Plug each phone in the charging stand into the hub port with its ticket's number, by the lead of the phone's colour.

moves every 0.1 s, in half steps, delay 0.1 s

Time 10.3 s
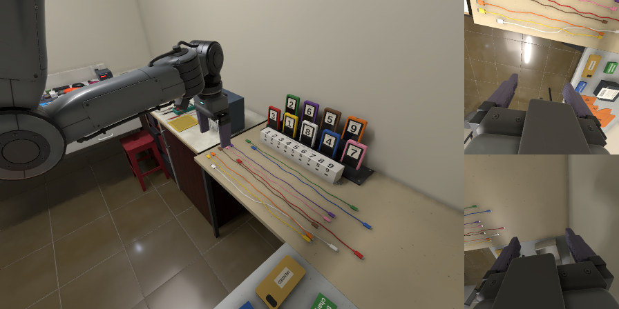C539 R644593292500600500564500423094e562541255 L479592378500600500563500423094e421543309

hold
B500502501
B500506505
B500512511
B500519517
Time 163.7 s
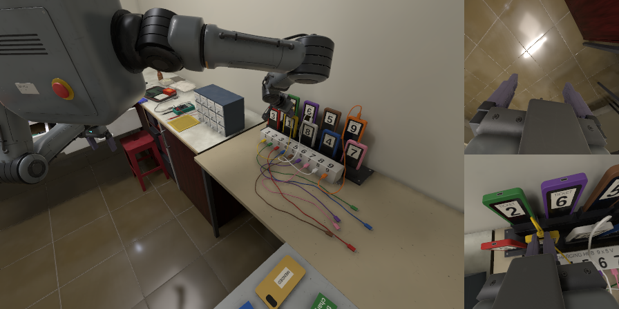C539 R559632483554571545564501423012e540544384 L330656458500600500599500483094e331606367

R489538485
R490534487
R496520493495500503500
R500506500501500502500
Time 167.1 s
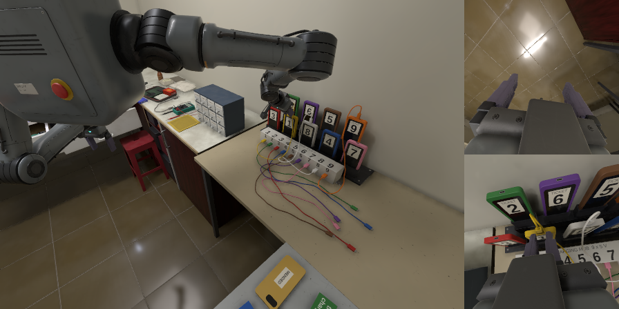C539 R556628478553572545564500424019e540541382 L329656457500600500599500483094e331606367

R496478417474484506500
R504494412470482508500
R511504415470482508500
R514510418469482506500
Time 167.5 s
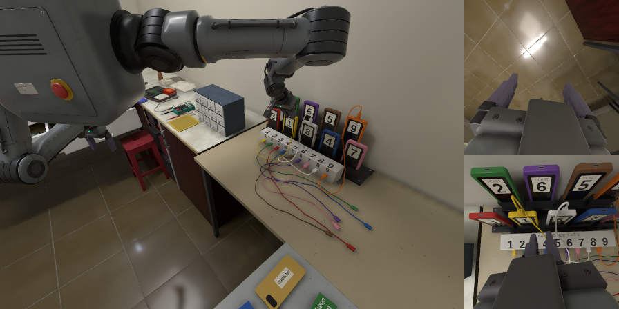C539 R555624461544582536573490433019e540530372 L329656457500600500599500483094e331606367

R515510419469482506500
R516508421470482508500
R515508419470482508500e494478478
R515510419469482506500e494486478
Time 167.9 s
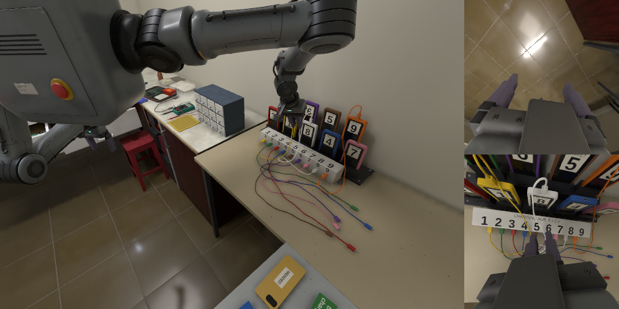C539 R558626443535591521583480447019e539522366 L329656457500600500599500483094e331606367

R515510419469482506500e496486489
R515510419467482507500e497486495
R516512421470484508500e498490497
R517516423470484508500
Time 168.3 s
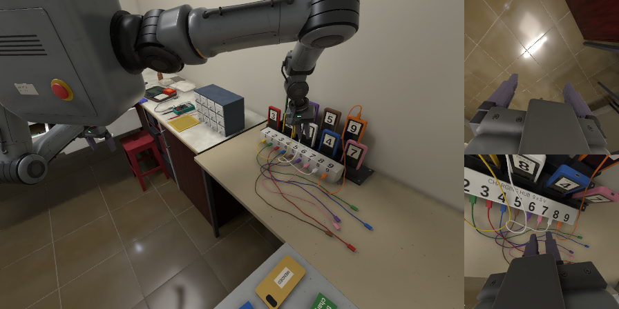C539 R561628425528596503590475465019e538518363 L329656457500600500599500483094e331607367

R516522424469482506500
R515530426469482506500
R516532428470482508500
R514536429470482508500
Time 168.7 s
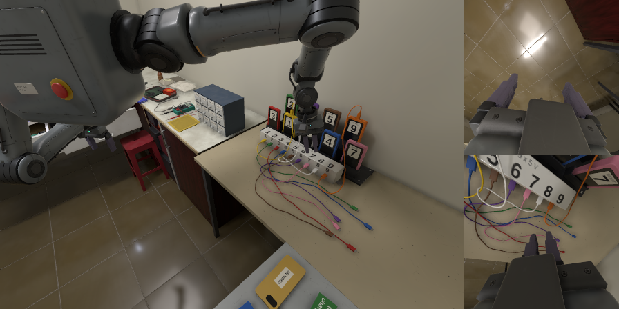C539 R564633408523596485595475483019e538518363 L329656457500600500599500483094e331606367

R515540431469482506500
R516542433469482506500
R515542434469482506500
R516540433469482506500
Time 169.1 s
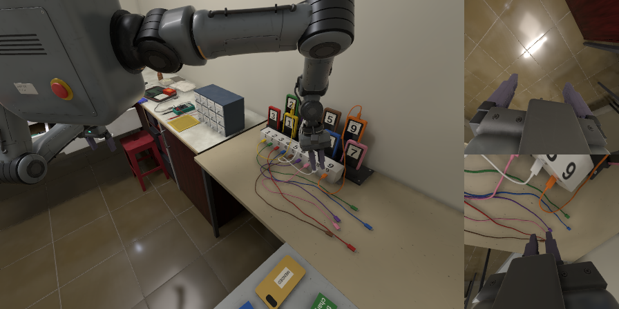C539 R568642393520592466598479502019e540524368 L329656457500600500599500483094e331606367

R516540433469482506500
R517542434472482507500
R517544437472482507500
R517542442471482505500
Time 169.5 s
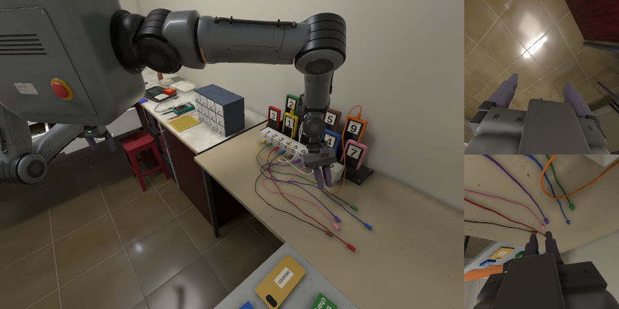C539 R571651378521583449597488520019e540534372 L329656457500600500599500483094e331606367

R517538446473484504500
R515532454477486504500
R511526463481490504500
R507518477488492503500
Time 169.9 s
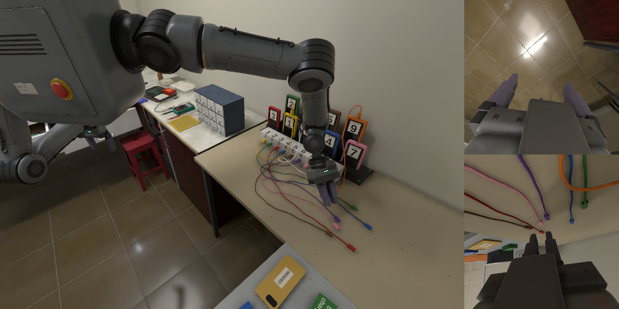C539 R574659367524573436595497532019e539545377 L329656457500600500599500483094e331606367

R505510488
R503504494498498501500
hold
R500500500
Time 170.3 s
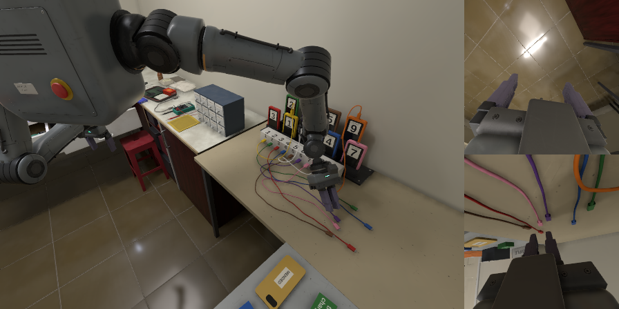C539 R575661364525571434594500535019e539549378 L329656457500600500599500483094e331606367

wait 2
R501504495
R503510489
R506520483500502500500
R507528477
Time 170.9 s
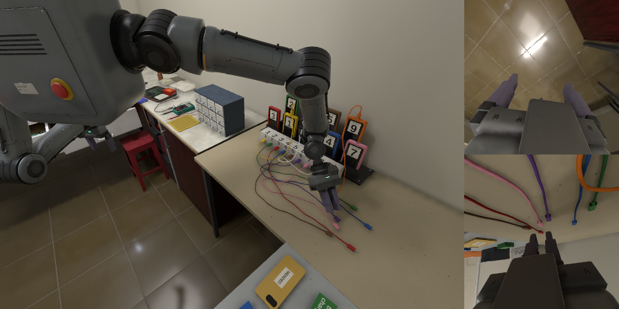C539 R575662363525571434594500535019e538550378 L329656457500600500599500483094e331606367

R507532473
R507530473499502498500
R506526475
R506520483
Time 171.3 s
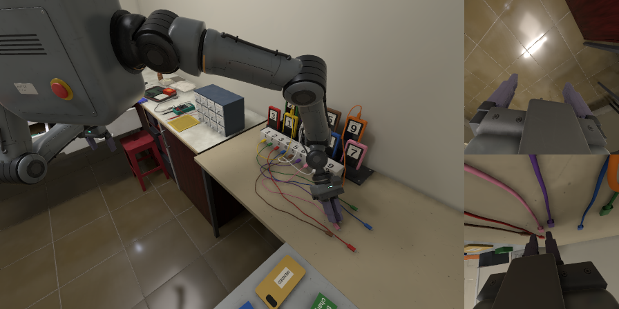C539 R577669357524570433594500533019e537555379 L329656457500600500599500483094e331606367

R506514487
R502508492
R501504497
hold
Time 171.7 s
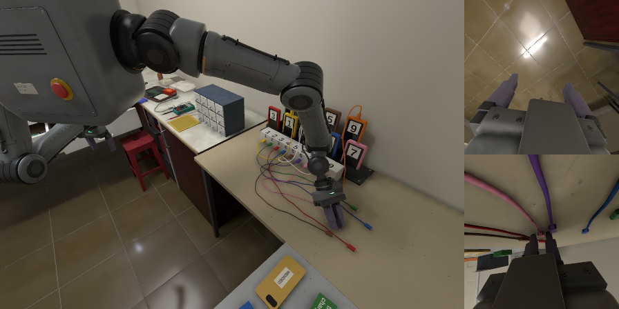C539 R578672354524570433594500533019e536558379 L329656457500600500599500483094e331606367

hold
R502504499502500499481
hold
hold
hold
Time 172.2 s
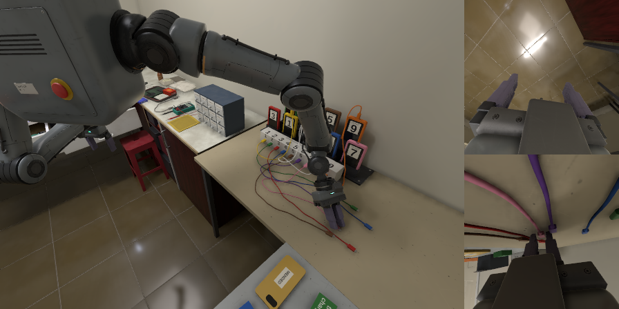C539 R578672354524570433594500533019e536557379 L329656457500600500599500483094e331606367

hold
hold
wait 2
R503496501503500498500
R501486502508504498500
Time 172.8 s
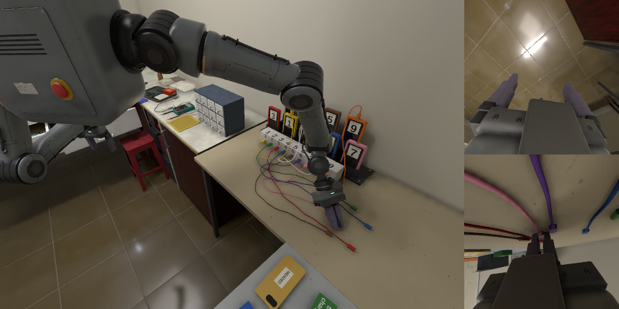C539 R578672354524571433594500533012e536557379 L329656457500600500599500483094e331606367

R499472503516510495500
R498460508522514494500
R496450516526516494500
R489448525531518494500
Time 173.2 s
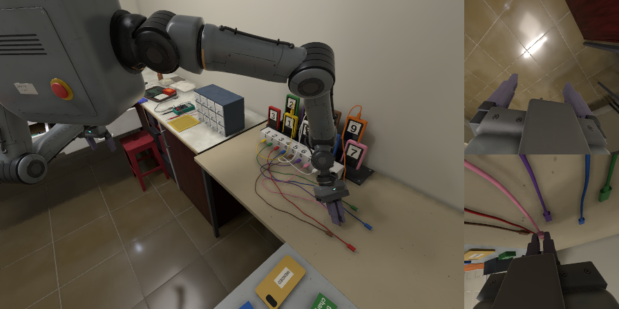C539 R578665356522578441596492525012e539547374 L329656457500600500599500483094e331606367

R482448533533518493500
R481450539533518493500
R487454542531520494500
R498456545531520494500e489434474
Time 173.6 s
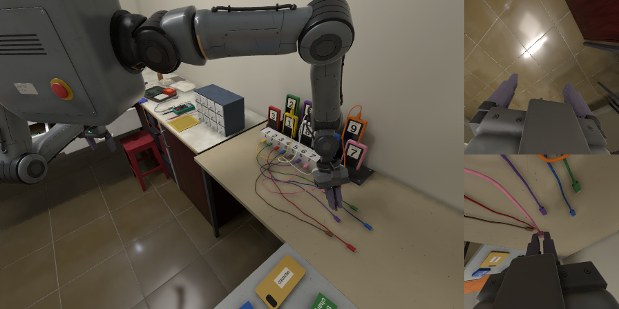C539 R574654363521589459598481508012e540526369 L329656457500600500599500483094e331606367

R505454548533518493500
R509454548533518493500
R516456546533518493500
R519456549533518493500
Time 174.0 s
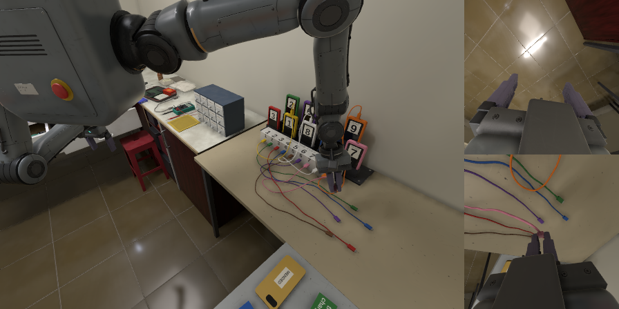C539 R576644374522595478596475489012e537513364 L329656457500600500599500483094e331607367

R522454550533518493500
R525454550533520493500
R526456549531520494500
R526458549533518493500
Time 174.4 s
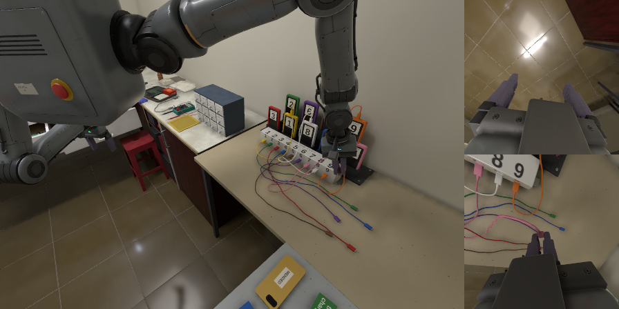C539 R581634384526597498591475468012e533504358 L329656457500600500599500483094e331607367

R528462551532518491500
R532466551532518491500
R535470552533518493500
R536474551533518493500
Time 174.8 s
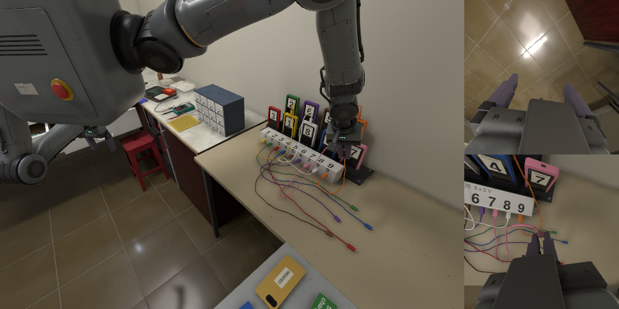C539 R588626396533593517584478450012e530501353 L329656457500600500599500483094e331607367

R541482550532518491500
R542490552532518491500
R546496552532520491500
R548502551530518492500
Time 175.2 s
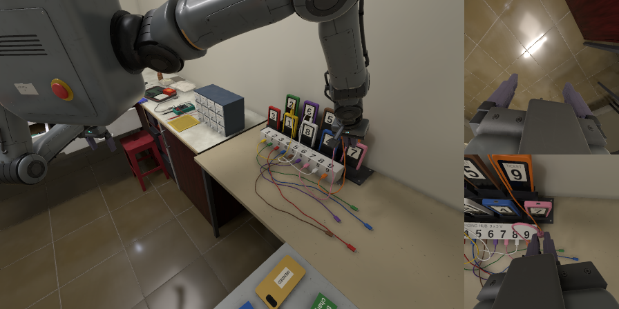C539 R597622407543584533575487435012e531505351 L329656457500600500599500483094e331607367

R545506545528516493500
R541508543524514493500
R535512535519510496500
R531516529514508496500
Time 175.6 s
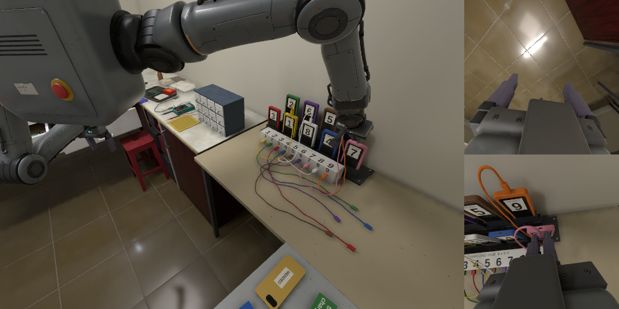C539 R607624416551574543566497425012e534513353 L329656457500600500599500483094e331607367

R522516517508506498500
R511514510
hold
hold
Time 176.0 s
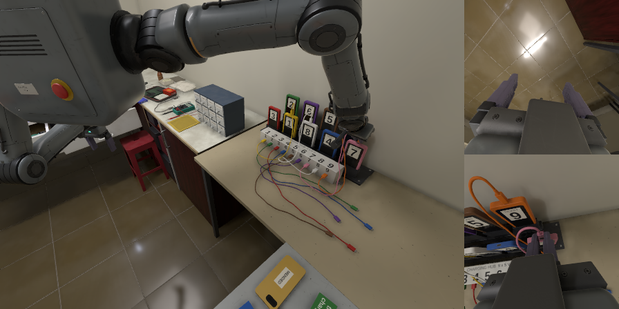C539 R611627420554571545564500423012e536519357 L329656457500600500599500483094e330607367

R500500500
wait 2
R498508501502500499500
R496514500
R497516499
